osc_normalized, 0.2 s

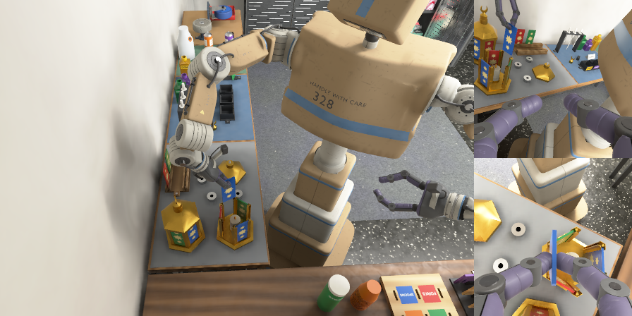R 414 -230 265, -41 28 -87, 51 86 3, 0, tips 0 -7 145, 0 7 146. L 289 186 399, -10 -93 -35, -92 -5 39, 20, tips 0 18 146, 0 -18 146. Base. Camera 886 114 1074, -54 -35 -77, -53 85 0

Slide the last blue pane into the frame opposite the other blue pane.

[-0.001, -0.008, -0.022, 0.000, 0.000, 0.000, 1.00, 0.000, 0.000, 0.000, 0.000, 0.000, 0.000, 0.000, 0.000, 0.000, 0.000, 0.000, 0.000, 0.69, 0.000, 0.000, 0.000, 0.000, 0.000, 0.000, 0.000, 0.000, 0.000]
